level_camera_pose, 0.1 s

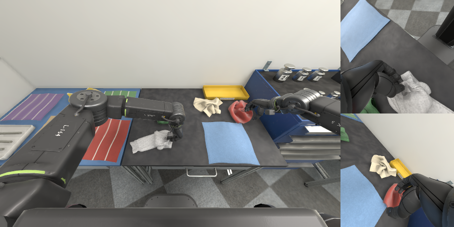R 406 444 366, 0 100 0, -18 0 98, 44, tips 13 11 104, 18 67 105, 3 68 105, -11 68 102, -23 70 92. L -4 553 285, -60 80 2, -80 -60 3, 0, tips 15 -31 104, 19 -43 105, 6 -39 106, -9 -36 47, -18 -35 43. Base. Head 0 50. Camera 1396, 0 77 64, 100 0 0
R602611342500600500482500598044t500500500i500500500m500500500r500500500l500500500 L499638321440580502420440503000t500500500i500500500m500500500r500500500l500500500 B500500500 E500500

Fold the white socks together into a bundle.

R602611342500600500482500598045r500501500 L499638321441581502419441503000t499487495i499505498m498508495 E501500
